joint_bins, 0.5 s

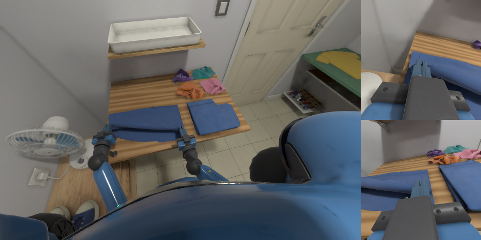R joints -41 -32 129 -71 -43 71, 421 -111 849, 99 0 -13, 0 -100 0, 4. L joints 18 -15 124 31 -38 -30, 537 294 852, 97 -1 -24, -1 -100 1, 4. Torso joints 537. Base. Camera 98 -18 1450, 53 -14 -84, -26 -97 0

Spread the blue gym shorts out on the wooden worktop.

126 128 124 114 128 141 15 128 127 127 133 136 124 6 128 128 128 128
